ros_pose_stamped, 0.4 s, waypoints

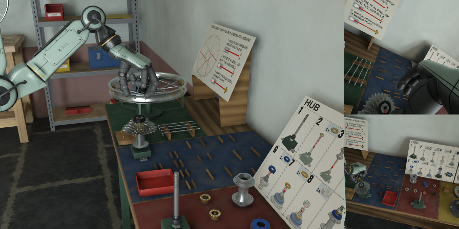R 463 88 229, -1 0 -100, 97 -26 -1, 48, tips 19 22 149, 31 90 150, 8 89 149, -14 49 79. Base. Camera 402 -979 586, 15 91 -38, 99 -16 -1
pose: {position: {x: 0.4634, y: 0.0880, z: 0.2290}, orientation: {x: -0.793, y: -0.609, z: 0.003, w: 0.004}}
gripper: {position: 0.0483}
thumb: {thumb_x: 0.0190, thumb_y: 0.0222, thumb_z: 0.1489}
index: {index_x: 0.0307, index_y: 0.0897, index_z: 0.1498}
middle: {middle_x: 0.0078, middle_y: 0.0895, middle_z: 0.1495}
ring: {ring_x: -0.0135, ring_y: 0.0486, ring_z: 0.0793}
base: {forward: 0.0000, left: 0.0000, turn_left: 0.000}

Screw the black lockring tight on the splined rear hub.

finished: true
